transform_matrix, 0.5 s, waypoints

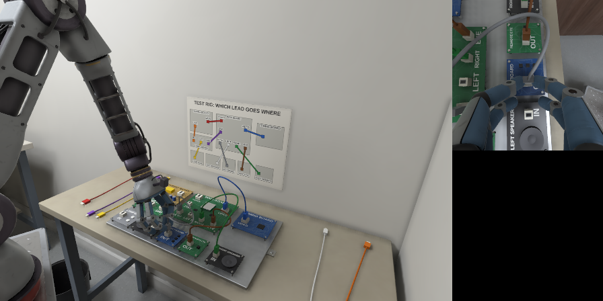R 676 29 51, 15 -44 -89, -91 -40 5, 8, tips 19 -11 145, 18 14 146, -18 24 146, -18 -24 146. Base. Camera 435 -581 531, 57 74 -35, 80 -60 3
matrix: 0.376 -0.915 0.146 0.676 -0.804 -0.401 -0.439 0.029 0.460 0.048 -0.886 0.051; gripper: 0.008; thumb: 0.019 -0.011 0.145; index: 0.018 0.014 0.146; middle: -0.018 0.024 0.146; ring: -0.018 -0.024 0.146
base: 0.000 0.000 0.000

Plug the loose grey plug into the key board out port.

matrix: 0.392 -0.916 0.087 0.676 -0.861 -0.398 -0.317 0.032 0.325 0.050 -0.944 0.042; gripper: 0.000; thumb: 0.018 0.023 0.122; index: 0.018 -0.036 0.106; middle: -0.018 0.025 0.146; ring: -0.018 -0.025 0.146
